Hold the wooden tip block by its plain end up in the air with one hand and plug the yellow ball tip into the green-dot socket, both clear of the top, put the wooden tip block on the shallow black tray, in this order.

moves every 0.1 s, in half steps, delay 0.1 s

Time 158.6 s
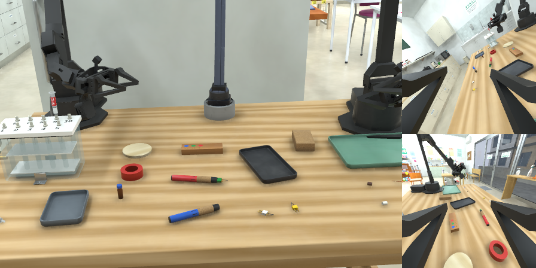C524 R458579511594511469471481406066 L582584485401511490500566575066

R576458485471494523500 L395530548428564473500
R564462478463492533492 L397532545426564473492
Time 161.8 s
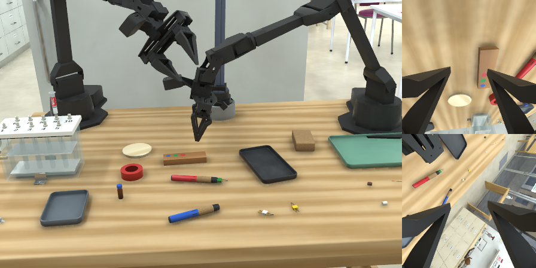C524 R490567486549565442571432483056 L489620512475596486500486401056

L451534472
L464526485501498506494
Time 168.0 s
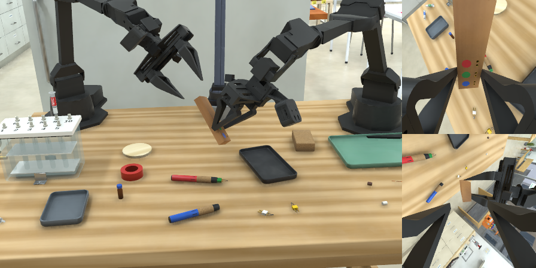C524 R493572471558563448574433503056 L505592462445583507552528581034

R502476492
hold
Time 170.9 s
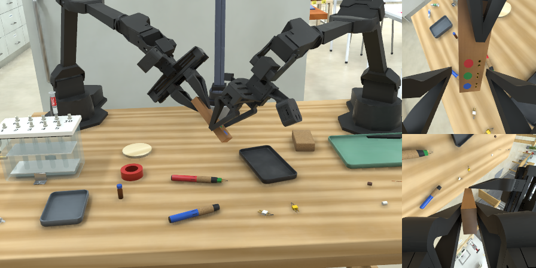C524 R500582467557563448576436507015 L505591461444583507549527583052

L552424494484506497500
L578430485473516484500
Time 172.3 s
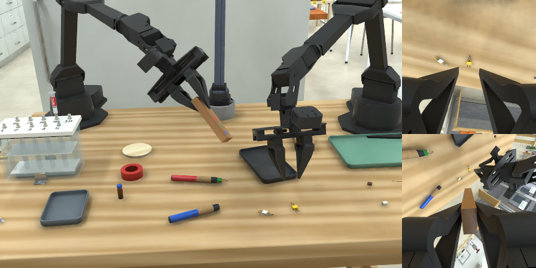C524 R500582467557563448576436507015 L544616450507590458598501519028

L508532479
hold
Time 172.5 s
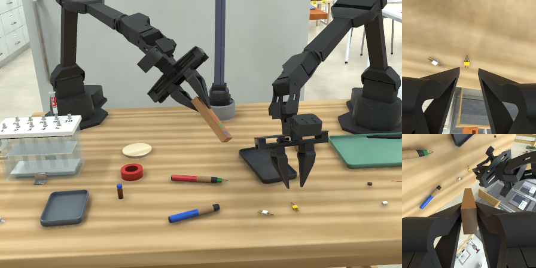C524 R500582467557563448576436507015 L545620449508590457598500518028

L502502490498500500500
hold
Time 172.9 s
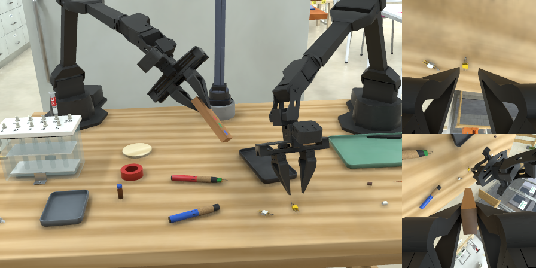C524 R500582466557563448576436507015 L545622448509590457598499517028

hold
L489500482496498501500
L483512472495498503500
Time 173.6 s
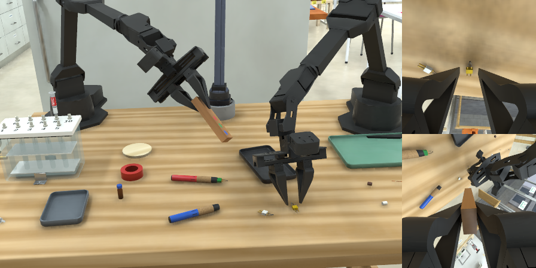C524 R500582466557563448576436507015 L543627445510590457598498519028

hold
hold
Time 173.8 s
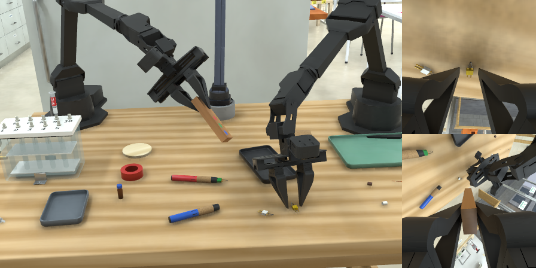C524 R500582466557563448576436507015 L543628445510590457598498519028

L494486489
hold
L496486491497500504496
L495488495499500504500
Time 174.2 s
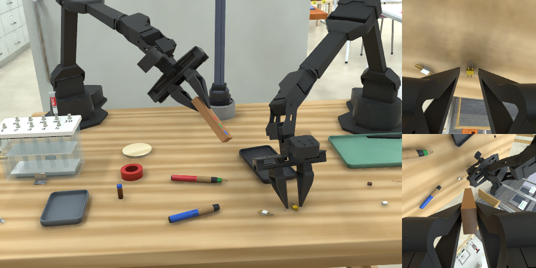C524 R500582466557563448576436507015 L543628445510590457598498519027

L494490499501498504476
hold
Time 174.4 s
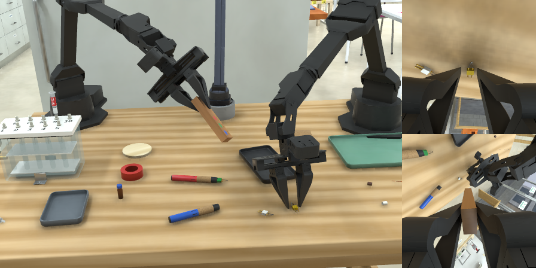C524 R500582466557563448576436507015 L543628445509590457598499519020

L496488499502500502500
L498488498
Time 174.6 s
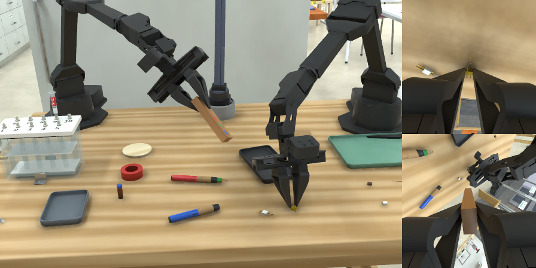C524 R500582466557563448576436507015 L543628445509590457598499519010

hold
hold
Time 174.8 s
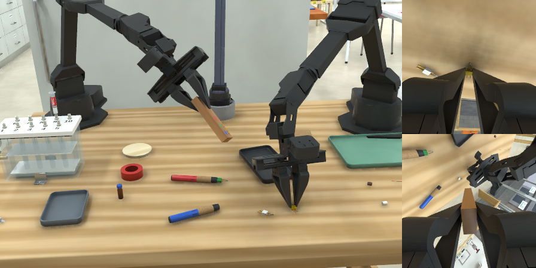C524 R500582466557563448576436507015 L543628445509590458598499519010

R505466507502508488500 L493446493497498505500
R503460515510520480500 L487408491496494509500
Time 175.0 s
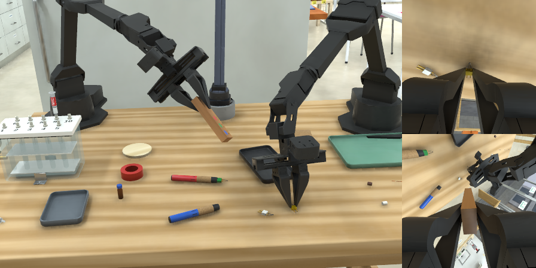C524 R500582466557563448576435505015 L543628446509591459598499519010

R504462523522534470500 L482382497506474520500
R504458531528542463500 L479368504516450532500
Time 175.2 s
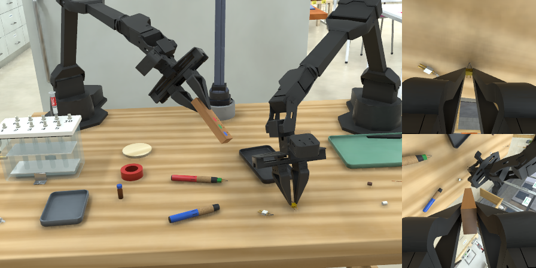C524 R500583468556564448572431492015 L542623446509592461597500522010

R504454533531548459500 L479386514529430540500
R502456533533550458500 L480406520536422544500
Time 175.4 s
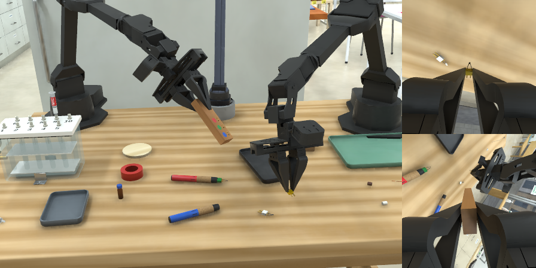C524 R500583470555564447561426474015 L541616447508595470591505541010

R499458535535550458500 L477416522540420545500
R499458535535548458500 L475422526542420545500
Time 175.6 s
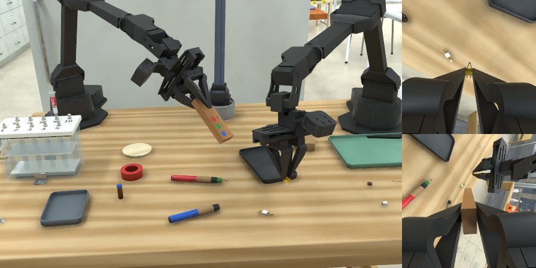C524 R500584473554565446547424455015 L539611450501598482578510562010

R498458532530542461500 L472426527542420545500
R498462528525536468500 L472426529542422545500
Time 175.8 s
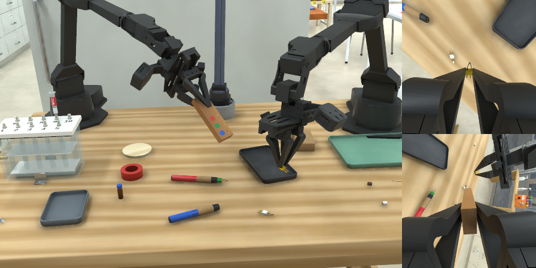C524 R500584475553566446532426441015 L538606452493600494560509580010

R500462520515526476500 L469422531542422547500
R499460514507516483500 L467412530539422549500
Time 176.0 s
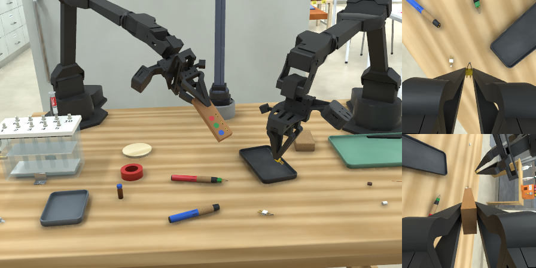C524 R500584477552566446521429433015 L535604455482598505539503592010

R500458508500508488500 L468402528537420548500
R499456506 L470404529537422548500
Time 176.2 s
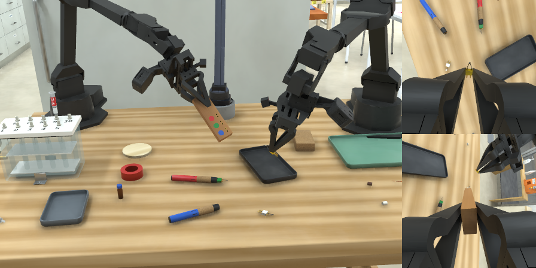C524 R500585477552567446517430430015 L533599457469594511517494598010

L468410528539422549500
L468412526539420549500
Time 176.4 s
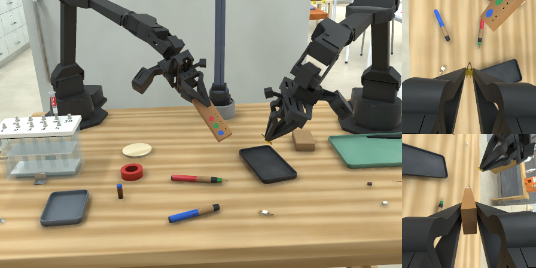C524 R500585477551567446516431430015 L531595460456589514495482598010

L469412524537420548500
L466412526537420548500
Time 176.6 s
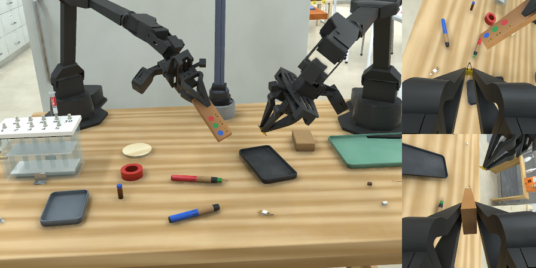C524 R500585477551567446516431430015 L528590462443581512475469592010

L466412526537420548500
L466418528538422546500
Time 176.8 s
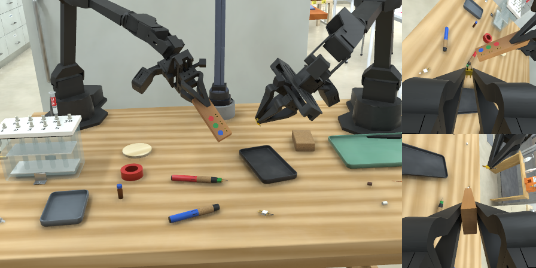C524 R500585477551567446516431430015 L525586464432573507460454579010

L458442528531436541500
L449468529522452531500
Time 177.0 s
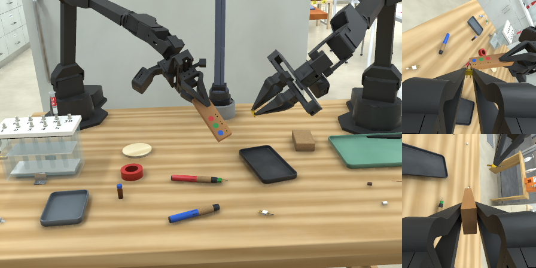C524 R500585477551567446516431430015 L523583465424564499450441564010

L452492525513472519500
L464500517
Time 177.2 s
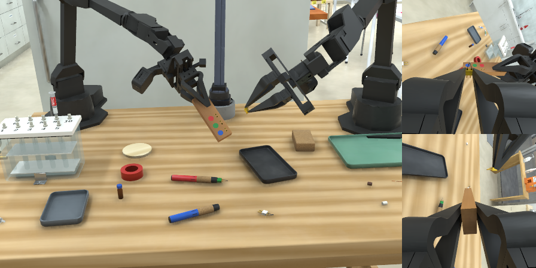C524 R500585477551567446516431430015 L519584467421561495447435555010

L480494510501494506500
L489492502
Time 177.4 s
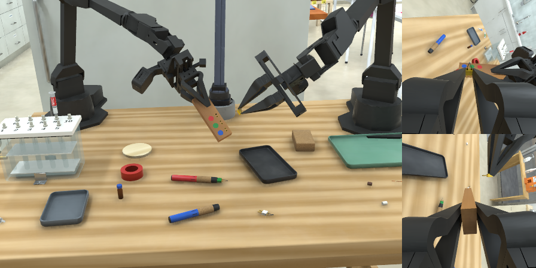C524 R500585477551567446516431430015 L516585469420560494447434554010

L494492501
hold
hold
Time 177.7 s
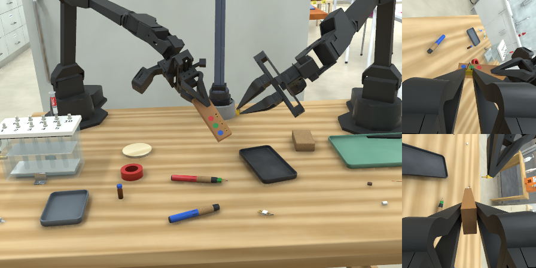C524 R500585477551567446516431430015 L516585469420559493447434554010

L467496502497500505500
L443500501
L440504504
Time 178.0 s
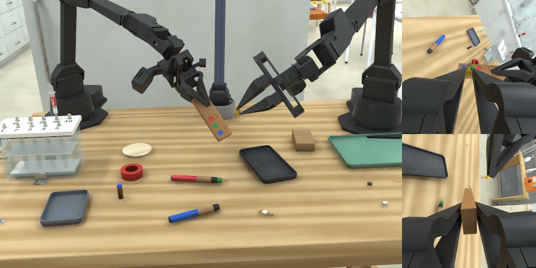C524 R500585477551567446516431430015 L515586468420559493447434553010

L456500508
L477496504
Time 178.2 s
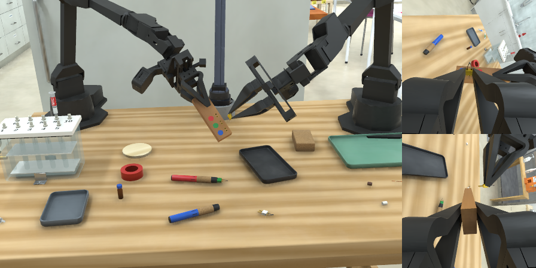C524 R500585477551567446516431430015 L510588470420559494447434554010

L490490498
hold
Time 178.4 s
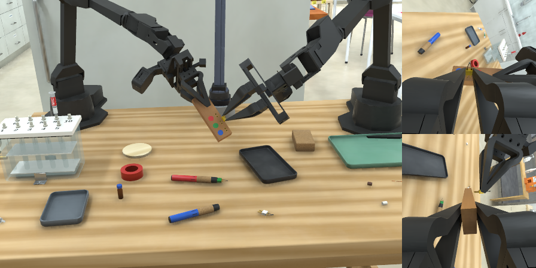C524 R500585477551567446516431430015 L509589470419559494448434554010

hold
L496488499
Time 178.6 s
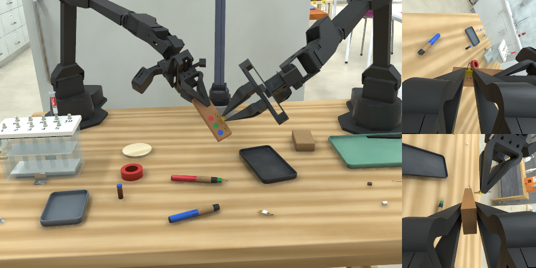C524 R500585477551567446516431430015 L508589470419558493448434554010

L498488500
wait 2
L497492504
L495496507500500502500
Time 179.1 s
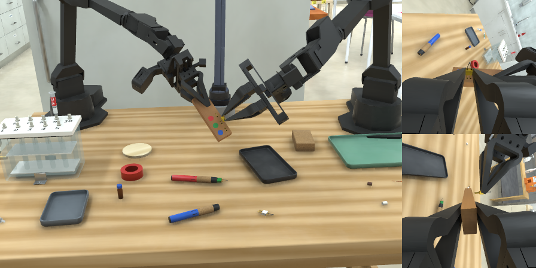C524 R500585477551567446516431430015 L508589470419558493448434554010

L494496509
L492494511
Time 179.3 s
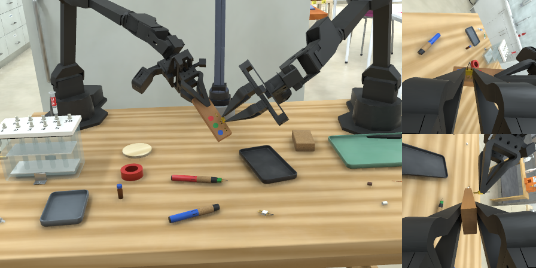C524 R500585477551567446516431430015 L508589470419558493448434554010

hold
L493492507
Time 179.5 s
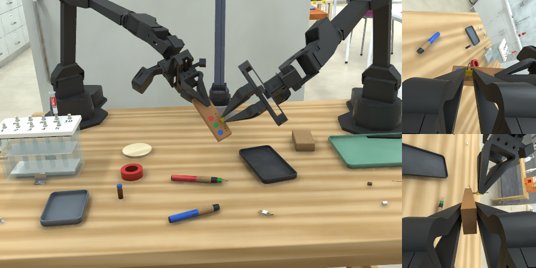C524 R500585478551567446517431430015 L508590471419558493448434554010

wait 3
L503466496497500504500
L513446486495500505500
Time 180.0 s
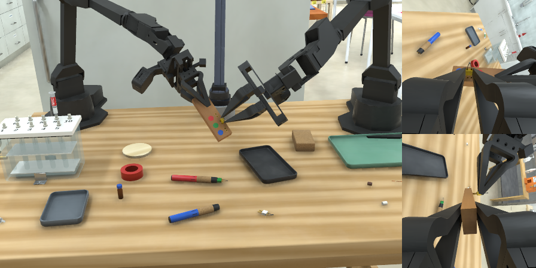C524 R500585478551567446517431430015 L508590471419558493448434554010

L518438483
L518438483
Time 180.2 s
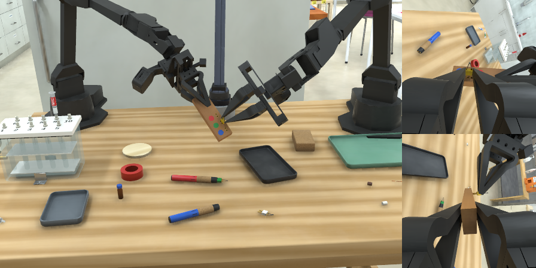C524 R500585478552567446517431430015 L509590470420559494447434554010

L506454491
L491476504495500505500
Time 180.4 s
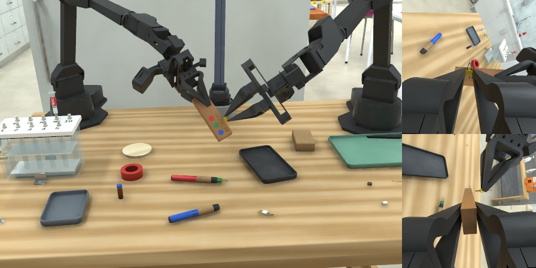C524 R500585478552567446517431430015 L511588469420559493447434554010

L486486509
L483492513499500504500
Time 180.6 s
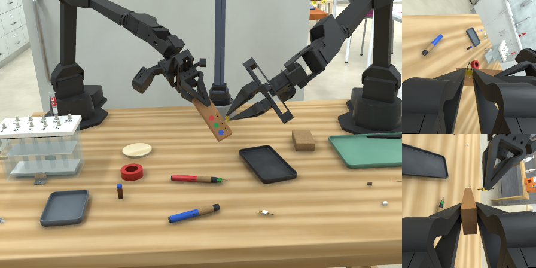C524 R500585478552567446517431430015 L510588469419559493447434554010

L488494510
L493494505500500502500
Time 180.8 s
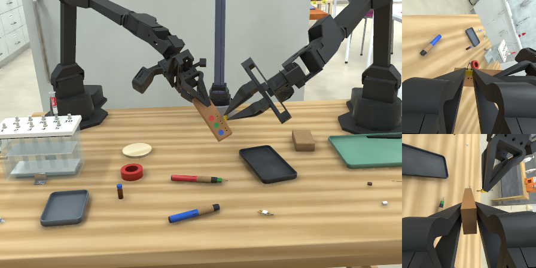C524 R500585478552567446517431430015 L509588470419558493448434555010

hold
hold
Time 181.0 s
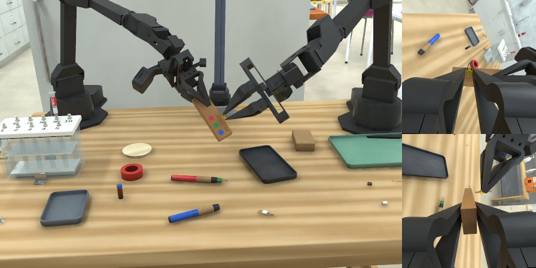C524 R500585478552567446517431430015 L509588470419558493448434554010

L498490502
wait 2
L495496505
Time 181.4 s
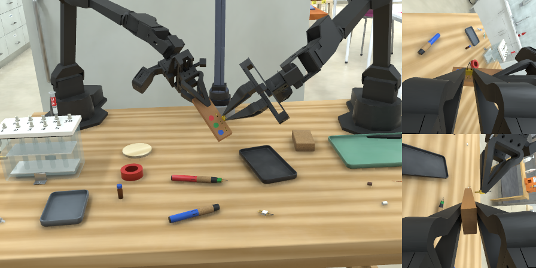C524 R500585478552567446517431430015 L509588470419559493448434554010

L492500509
L490500508
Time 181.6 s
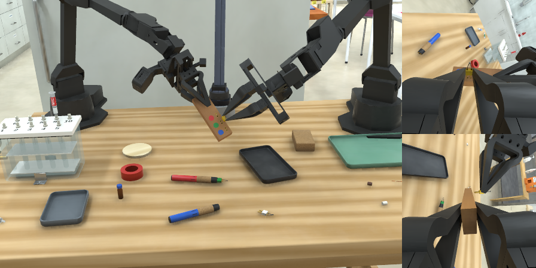C524 R500585478552567446517431430015 L509589471419559493448435555010

hold
L493494505
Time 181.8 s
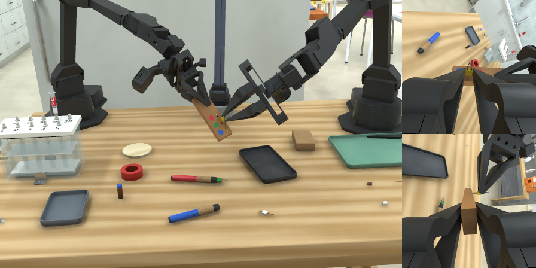C524 R500585478552567446517431430015 L508589471419558493448434555010

L493494505
hold
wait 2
